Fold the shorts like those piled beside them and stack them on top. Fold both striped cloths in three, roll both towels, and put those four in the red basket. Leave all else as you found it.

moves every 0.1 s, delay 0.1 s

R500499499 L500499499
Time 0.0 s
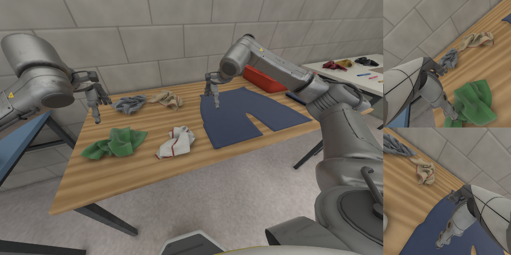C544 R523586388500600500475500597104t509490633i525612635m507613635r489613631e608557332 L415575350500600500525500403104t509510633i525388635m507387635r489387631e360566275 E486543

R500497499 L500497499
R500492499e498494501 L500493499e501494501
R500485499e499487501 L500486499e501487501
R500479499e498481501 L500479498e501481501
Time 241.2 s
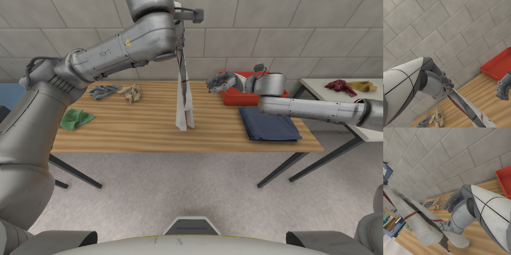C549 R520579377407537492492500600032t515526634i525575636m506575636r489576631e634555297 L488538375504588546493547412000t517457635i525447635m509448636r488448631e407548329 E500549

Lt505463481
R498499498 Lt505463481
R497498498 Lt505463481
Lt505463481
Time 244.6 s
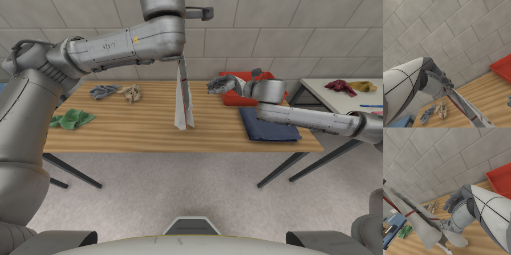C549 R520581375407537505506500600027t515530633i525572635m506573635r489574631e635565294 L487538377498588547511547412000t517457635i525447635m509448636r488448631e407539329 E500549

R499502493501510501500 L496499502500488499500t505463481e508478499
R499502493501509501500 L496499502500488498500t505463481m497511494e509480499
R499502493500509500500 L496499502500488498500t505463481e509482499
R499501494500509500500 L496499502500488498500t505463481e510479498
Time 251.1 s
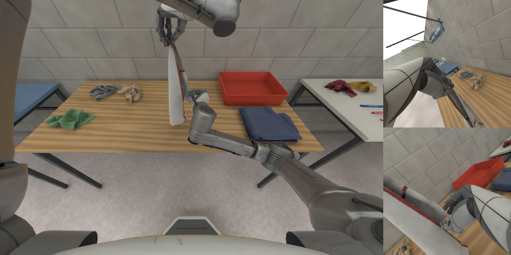C549 R496595384437534570574500567023t515530634i525570635m506569635r489569631e583615307 L479538385467589531587542473000t517457635i525447635m504450635r488449631e443490316 E500549

Ri500496500m500495500r500495500 Lt505463481
Rt500503501i500496500m500495500r500495500 Lt505463481
Ri500496500m500495500r500495500 Lt505463481
Rt501504500i500496500m500495500r500495500 Lt505463481
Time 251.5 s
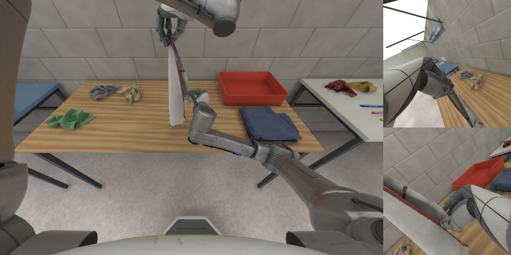C549 R496595384437534570574500567015t516533634i525565635m506563635r489563631e583615307 L479538385467589531587542473000t517457635i525447635m504450635r488449631e443490316 E500549

Rt501506500i500496500m500495500r500495500 Lt505463481
Ri500496500m500495500r500495500 Lt505463481
Rt501505500i500496500m500495500r500495500 Lt505463481
Rt501505500i500495500m500495500r500495500 Lt505463481
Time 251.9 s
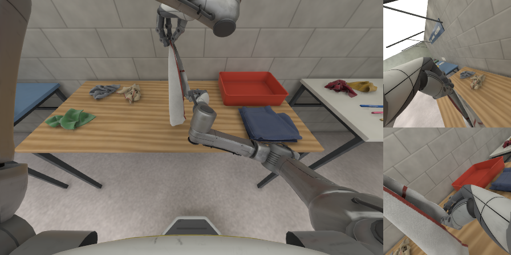C549 R496595384437534570574500567004t517539634i525560635m506557635r489557631e583615307 L479538385467589531587542473000t517457635i525447635m504450635r488449631e443490316 E500549

Rt501505500i500495500m500496500r500496500 Lt505463481
Rt501506500i500495500 Lt505463481
Rt501504500i499494499 Lt505463481
Rt502515495i498492497m500493497 Lt505463481
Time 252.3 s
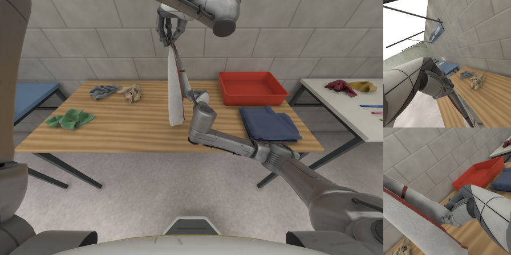C549 R496595384437534570574500567000t517540636i526557636m506554637r489552632e583615307 L479538385467589531587542473000t517457635i525447635m504450635r488449631e443490316 E500549

Rt504529488i496485493m500489494 Lt505463481
Rt505540480i494479490m499485492 Lt505463481
Rt505539480 Lt505463481
Rt505539481 Lt505463481
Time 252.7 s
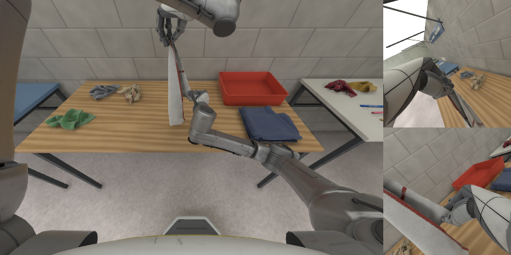C549 R496595384437534570574500567000t517542635i525554635m508555637r489552631e583615307 L479538385467589531587542473000t517457635i525447635m504450635r488449631e443490316 E500549

Rt505538481i494481491 Lt505463481
Rt505538481 Lt505463481
Rt505538481 Lt505463481
Rt505538481 Lt505463481
